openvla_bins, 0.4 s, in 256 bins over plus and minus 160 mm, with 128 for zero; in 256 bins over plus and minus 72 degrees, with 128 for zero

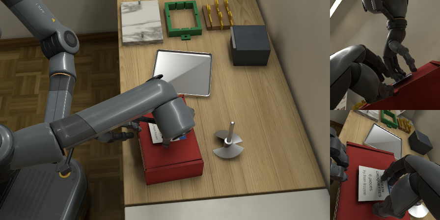R 15 61 1049, -11 62 78, 32 -72 62, 52, tips 17 13 124, 27 81 125, 6 81 124, -16 81 121. L -85 54 1044, 82 18 55, -51 66 54, 17, tips 17 -30 123, 25 -63 125, 6 -63 125, -14 -64 121. Base. Camera 1774, -1 -61 -79

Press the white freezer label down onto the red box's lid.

128 123 123 128 129 128 151 128 128 128 128 128 128 128 128 128 128 128 128 114 133 137 130 126 134 45 128 128 128 128 128 128 128 128 128 128 128 128 128 128 128
